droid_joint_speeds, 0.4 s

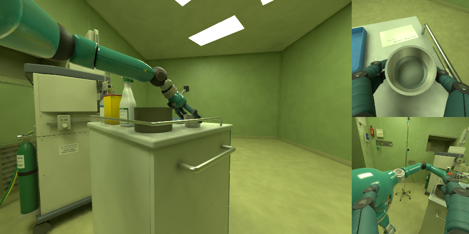R joints 86 31 6 100 131 -91 61, 366 -50 1258, -52 85 -7, 84 52 14, 126, tips 0 -75 146, 12 74 147, -12 74 147. L joints 99 99 -82 95 -84 34 -86, 641 433 959, 69 -16 -70, -28 -96 -6, 83, tips 0 52 145, 12 -48 146, -12 -48 146. Torso joints 403. Camera 163 64 999, 71 70 -5, 70 -71 0

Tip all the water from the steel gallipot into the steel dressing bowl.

[0.00, 0.00, 0.00, 0.00, 0.00, 0.00, 0.00, 0.00, 0.000, 0.000, 0.000, 0.000, 0.000, 0.000, 0.000, 0.000, 0.000, 0.00, 0.00, 0.00, 0.00, 0.00, 0.00, 0.00, 0.43, 0.000, -0.012, 0.000, 0.000, -0.001, 0.002, 0.000, 0.017, 0.000, 0.000]
